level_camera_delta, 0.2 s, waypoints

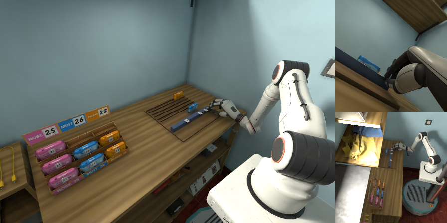R 333 626 915, -57 50 65, -33 -87 37, 0, tips 22 58 176, 34 76 178, 9 77 177, -14 57 88, -30 57 78. Base. Camera 1493, 2 59 81, 100 -4 0

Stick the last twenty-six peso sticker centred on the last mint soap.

R500500500500500500500t501507498i499495498m500496498r500501496l500501497 B500500500
